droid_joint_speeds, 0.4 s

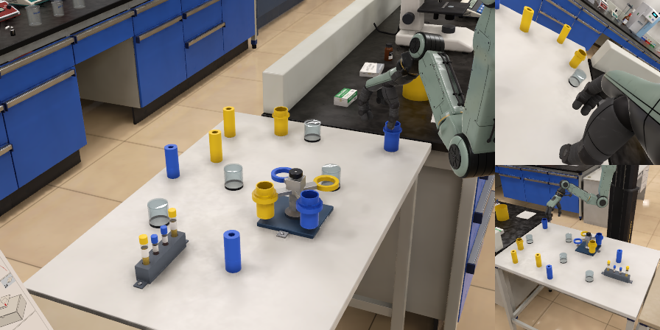R joints 32 1 122 18 -91 -23, 504 -167 975, 0 2 -100, 100 -4 -1, 65, tips 19 14 148, 31 98 150, 8 99 150, -13 48 79. Torso joints 741. Base. Camera -586 1250 1755, 68 -58 -46, -66 -75 -3

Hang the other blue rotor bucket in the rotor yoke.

[0.19, 0.27, -0.40, -0.22, 0.20, 0.26, 0.43, 0.000, 0.000, 0.000, 0.000, 0.000, 0.000, 0.000, 0.000, 0.000, 0.000, 0.000, 0.000, 0.000, 0.000, 0.000, 0.000]
